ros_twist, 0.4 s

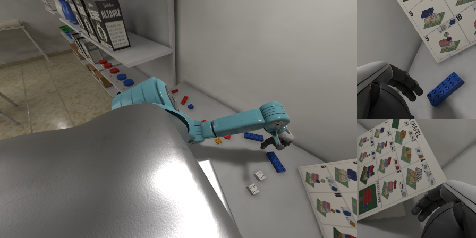R 469 -300 238, 0 0 -100, 96 29 0, 51, tips 15 14 124, 21 80 125, 4 79 125. L 541 242 110, -1 1 -100, -99 10 1, 49, tips 15 -15 124, 24 -79 126, 7 -79 125. Base. Head 78 49. Camera 91 77 584, 14 65 -75, 98 -21 0

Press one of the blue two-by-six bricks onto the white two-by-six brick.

right_twist: {linear: {x: 0.000, y: 0.000, z: 0.000}, angular: {x: 0.00, y: 0.00, z: 0.00}}
right_gripper: {position: 0.051}
right_thumb: {thumb_x: 0.000, thumb_y: 0.000, thumb_z: 0.000}
right_index: {index_x: 0.000, index_y: 0.000, index_z: 0.000}
right_middle: {middle_x: 0.000, middle_y: 0.000, middle_z: 0.000}
left_twist: {linear: {x: 0.123, y: -0.092, z: -0.065}, angular: {x: -0.01, y: 0.00, z: -0.05}}
left_gripper: {position: 0.049}
left_thumb: {thumb_x: 0.000, thumb_y: 0.000, thumb_z: 0.000}
left_index: {index_x: 0.000, index_y: 0.000, index_z: 0.000}
left_middle: {middle_x: 0.000, middle_y: 0.000, middle_z: 0.000}
cmd_vel: {linear: {x: 0.000, y: 0.000}, angular: {z: 0.000}}
head: {pan: 0.00, tilt: 0.00}
